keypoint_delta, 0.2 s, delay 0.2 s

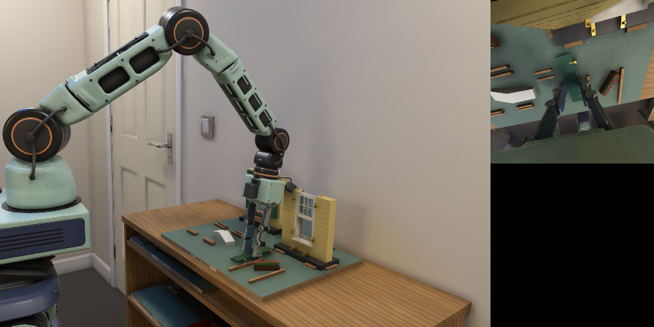R 33 412 1028, -14 98 -13, 64 -1 -77, 29. Base. Camera 451, 1 18 98, 100 -3 0

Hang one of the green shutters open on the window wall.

R467453469584497563577497572 B500500500
